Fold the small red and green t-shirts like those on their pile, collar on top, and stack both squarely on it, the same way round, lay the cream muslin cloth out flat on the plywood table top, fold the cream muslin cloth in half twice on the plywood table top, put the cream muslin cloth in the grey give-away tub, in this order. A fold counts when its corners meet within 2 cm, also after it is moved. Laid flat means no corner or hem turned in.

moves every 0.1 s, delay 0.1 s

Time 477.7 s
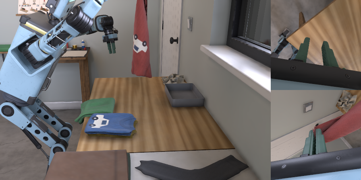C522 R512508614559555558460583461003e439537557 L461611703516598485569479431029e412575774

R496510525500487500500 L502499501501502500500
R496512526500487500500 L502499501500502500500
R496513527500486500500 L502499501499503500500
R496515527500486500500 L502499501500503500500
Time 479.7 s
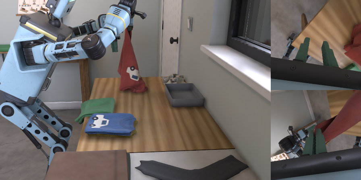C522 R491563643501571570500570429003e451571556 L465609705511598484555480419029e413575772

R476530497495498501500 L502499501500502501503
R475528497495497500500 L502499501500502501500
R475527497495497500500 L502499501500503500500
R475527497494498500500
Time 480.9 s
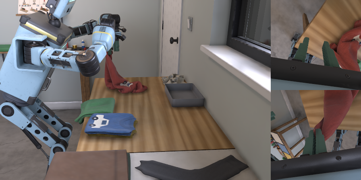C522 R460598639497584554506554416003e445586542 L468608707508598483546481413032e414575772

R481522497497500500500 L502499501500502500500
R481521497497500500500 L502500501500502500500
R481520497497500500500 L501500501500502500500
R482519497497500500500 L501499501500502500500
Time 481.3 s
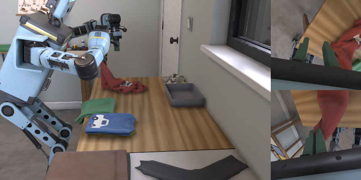C522 R452607638497586550505550414003e444589540 L468608707508598483543481412032e414575772

R482519497496500500500 L502499501500502500500
R483518498
R484517498497500500500 L501500501501502501500
R484517497497500500500 L501499501
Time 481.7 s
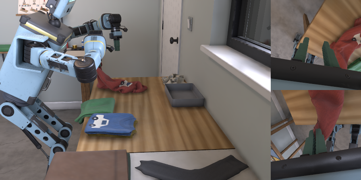C522 R444615637498588547505547412003e443592539 L469607708507598483541481411032e415575771

R484516497497500500500e499502499 L502499501500501500500
R485515498497500500500 L501499501500501500500
R487513498 L501500501500502500500
R492508498
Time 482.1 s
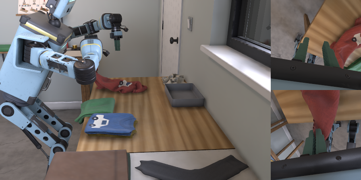C522 R437622636498590543505543410003e443594539 L469607708506598483539482410032e415575771

R498502499
R500500500
R500500500499500500500
hold
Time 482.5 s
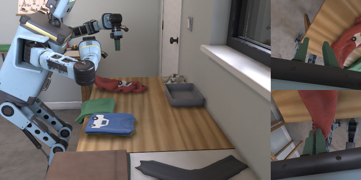C522 R436623636498590543505543410003e442594539 L469607708506598483538482409032e415575771

hold
hold
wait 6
R500501497 L499502494500501500500e502496498
R500501493 L498506487500502500500
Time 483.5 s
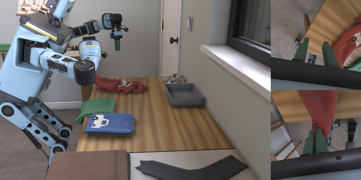C522 R436623635498591542505542410003e442594538 L469608706506598483538482409032e415574771

R501501489 L498508483501503500500
R501502488 L498509482501504500500
R501502488 L498510481501504501500
R500502488 L497511480501504501500
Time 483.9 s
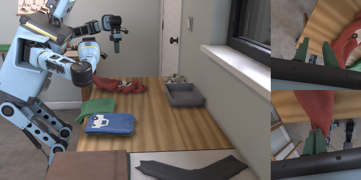C522 R436624631498591542505542410003e439594533 L468611699505599484533483407032e420575767

R501503487 L497511478501505501500
R501504487 L498512477501505500500
R502504486 L498513476501505500500
R502504486 L497514476500505501500
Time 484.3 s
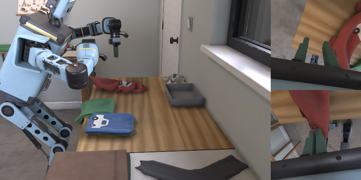C522 R437625625498591542505542410003e434595527 L467616690503599485526485405032e425577761

R502504486 L497514476500505501500
R502504486 L498514477501505500500
R503505486 L498515476502505500500
R503506486 L498515476502505500500e513502482
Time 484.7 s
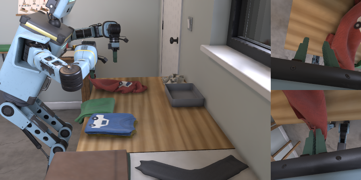C522 R438627619498591542505542410003e429595521 L466623679501599487519487403032e431580754

R503506487 L498514478502504500500
R503506488 L498514479502504499500
R503506488 L498514480502504499500
R503506489 L499514481502504500500
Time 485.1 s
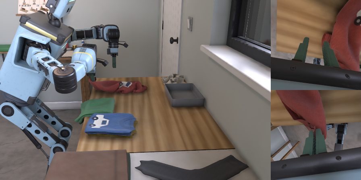C522 R439630613498591542505542410003e423595517 L465629670501599490513490401032e436581747

R503506490 L499513482502504500500
R503506491 L499512483501504500500
R503506492 L499511486501503500500
R502505493 L499509488501502500500
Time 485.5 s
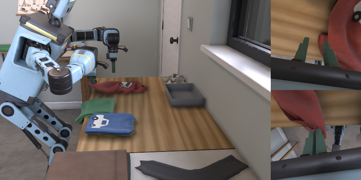C522 R440633609498591542505542410003e419596513 L464634662500600492507492401032e439583740

R501503496 L499505493501501499500
hold
L500500500
hold
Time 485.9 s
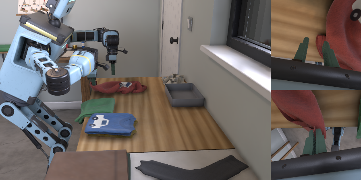C522 R441633608498591542505542410003e418596513 L464636661501600493506493400032e440584738

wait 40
L500501500
L498504498
L496508496500500501497
L495511495
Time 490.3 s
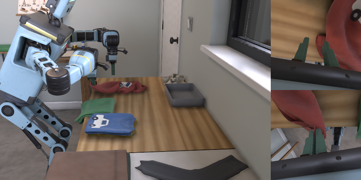C522 R441633608498591542505542410003e418596513 L464637660501600493506493400031e440585737

L496513495500500500500
L496515495
L496516495500500500497
L496516495500500500500
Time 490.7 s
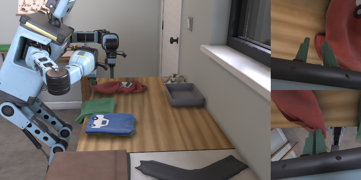C522 R441633608498591542505542410003e418596513 L462643658500600493506493400026e441588736

L497516495
L497516496
L498515497
L499513497
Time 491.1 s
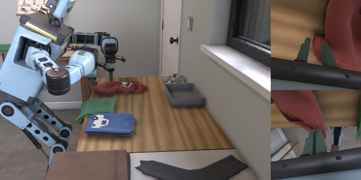C522 R441633608498591542505542410003e418596513 L460650656500600493506493400026e441592734

L499511497
L500507499
hold
hold
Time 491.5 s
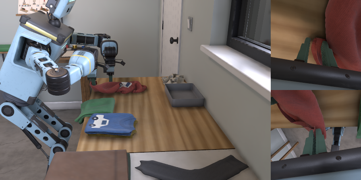C522 R441633608498591542505542410003e418596513 L460654655500600493506493400026e441594733

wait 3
L500501500
L500505500
L500507500
L500506499
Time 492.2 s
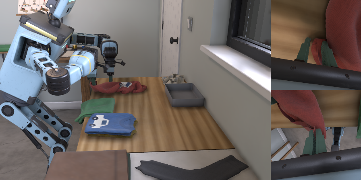C522 R441633608498591542505542410003e418596513 L460655655500600493506493400026e441595733

L500504499
L500504500
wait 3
L500503500
L500503499500500500495
L500503498
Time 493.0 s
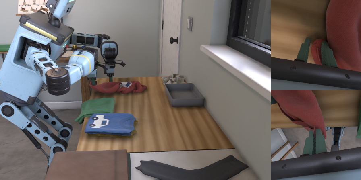C522 R441633608498591542505542410003e418596513 L460655655501600493506493400026e441595733

L500503497500500500491
L500503498
L500503498500500500495
L500503497
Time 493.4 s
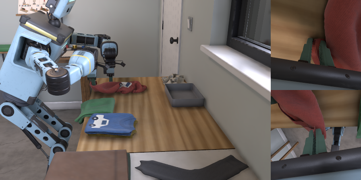C522 R441633608498591542505542410003e418596513 L460655654501600493506493400013e441595733

L499503497500500500496
L499503497
L499503497500500501497
L500503497
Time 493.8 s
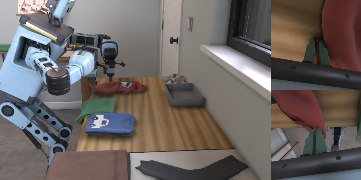C522 R441633608498591542505542410003e418596513 L460655653501600493506493400003e441595732

L500503498
hold
hold
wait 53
R502498499 L499499501500498500500
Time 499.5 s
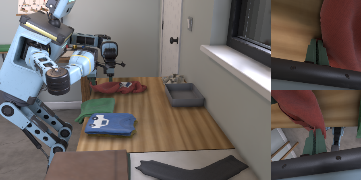C522 R441633608498591542505542410003e418596513 L460655653500600493506493400003e441595731

R503496500499499499500 L499495502500496500500
R503494500 L499490503500494500500
R503493501499499499500 L499487503500494501500
R504493501498499498500 L499486504500494501500
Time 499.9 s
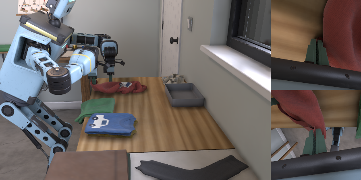C522 R442631608498591541507541409003e420595513 L460652654500600493514493401003e441593733

R504492500498499498500 L499486505500493500500
R505491500498499499500e506493503 L499485505500493500500
R505491501498499499500e507492503 L499484505499493501500
R505491501498499498500 L500483506499492501500
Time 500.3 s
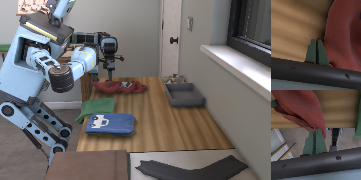C522 R444627609500592539509539408003e422592515 L459645656500600492524492403003e441590735

R505490502499499498500 L500482507500492501500
R506488502499499498500 L500481508499490500500
R507487502498498497500 L500480509499488499500
R507486503498498496500 L501478510498487499500
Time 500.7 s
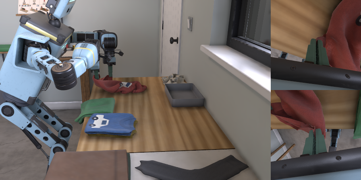C522 R446622609502593537512536408003e425590517 L459637659502600491538491408003e440587739

R508485503498498496500 L501477512498486499500
R509484504499498496500 L501476513498485498500
R509482504499498496500 L502475514499485498500
R509481505498498496500 L502474515498486499500
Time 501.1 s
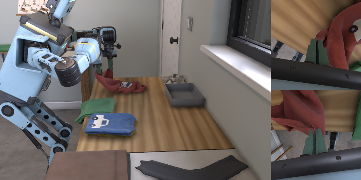C522 R450615611507593535517534407003e429587520 L460626665506599489557487419003e437582745

R509481505498498496500 L501473516498486499500
R510480506498498496500 L501473516498485499500
R510479505498498496500 L501472514498484499500
R510478505499498496500 L501471514498484498500
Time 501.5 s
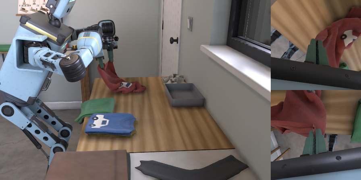C522 R454606613511594533521530407003e434583525 L461614671511599487574483434003e434576750

R510477505499498496500 L502470513498485498500e492482509
R510477504498498495500 L502470511498487498500e493482507
R510476504498498495500 L502470510498488498500
R510475504498498496500 L503470509497489498500
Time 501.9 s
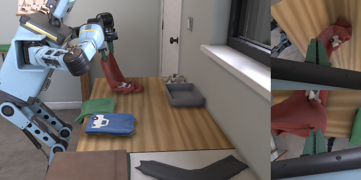C522 R459596615516594531526527407003e437578529 L462601676516598487585479451003e430569754

R511473504498497496500e506480511 L504469509497490498500
R511472504498497496500e506480512 L505469509497491497500
R511471504498498495500 L506469508497491497500
R510471504498498495500 L506468507498491497500
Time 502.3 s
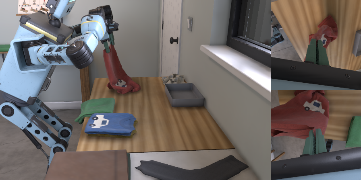C522 R463584617521593529531522407003e440570534 L464588680522596485590474465003e428563756

R510471504498498496500 L506468506498491498500
R509471503498498496500e502479511 L506469505497491498500
R509471503498498496500e497472507 L507469506497491497500e494481499
R509470503498498496500e496473507 L506469505498491497500e490475500
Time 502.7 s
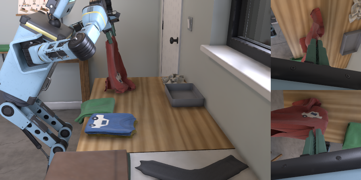C522 R467571618526593527535518408003e441560539 L467574683528595484593469479003e426556755

R508471503498498496500e496474508 L505469505498491497500e490475498
R507472502498498495500e494474506 L504469504498493497500e493481497
R507471502498498495500e494477507 L504470504498495497500e495485496
R507472502498498495500 L504472503498496497500
